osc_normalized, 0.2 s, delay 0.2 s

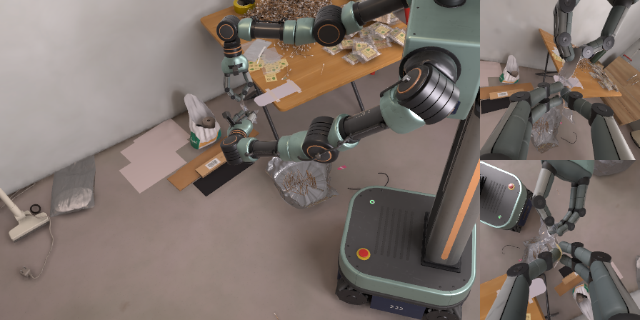R 634 -110 721, -14 29 -95, 90 43 0, 0, tips 0 -7 144, 12 6 145, -12 6 145. L 609 -69 673, 17 -94 -30, -82 -31 49, 0, tips 0 9 145, 12 -4 144, -12 -4 143. Camera 146 1086 1853, 27 -61 -75, -95 -29 -10

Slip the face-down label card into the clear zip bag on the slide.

[-0.005, 0.010, -0.001, 0.000, 0.000, 0.000, 1.00, 0.000, 0.000, 0.000, 0.000, 0.000, 0.000, 0.000, 0.000, 0.000, 0.000, 0.000, 0.000, 0.000, 0.000, 0.000, 1.00, 0.000, 0.000, 0.000, 0.000, 0.000, 0.000, 0.000, 0.000, 0.000]
